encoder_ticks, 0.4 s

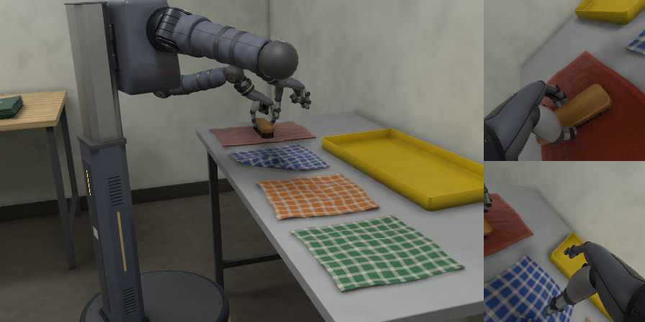R joints 58 71 -79 140 24 -71 78, 439 -237 158, 15 0 -99, 99 0 15, 96, tips 15 -12 123, 23 106 124, 6 106 125, -10 40 66, -21 39 59. L joints 34 24 -53 103 20 -73 35, 530 55 43, 1 2 -100, -93 36 0, 45, tips 15 -14 124, 24 -74 125, 6 -74 125, -10 -43 56, -22 -42 51. Torso joints 732. Base. Camera -540 -1517 530, 50 81 -32, 85 -53 -4
2712,2861,1144,3640,2322,1238,2935,96,15,-12,123,23,106,124,6,106,125,-10,40,66,-21,39,59,2434,2325,1443,3215,2279,1222,2445,45,15,-14,124,24,-74,125,6,-74,125,-10,-43,56,-22,-42,51,732,0,0,2048

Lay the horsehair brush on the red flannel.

2696,2793,1145,3658,2301,1161,2988,78,15,1,124,24,90,125,6,93,125,-10,40,66,-21,39,59,2433,2325,1443,3214,2278,1224,2445,32,15,-14,124,24,-74,125,6,-74,125,-11,-43,56,-21,-41,52,732,0,0,2048
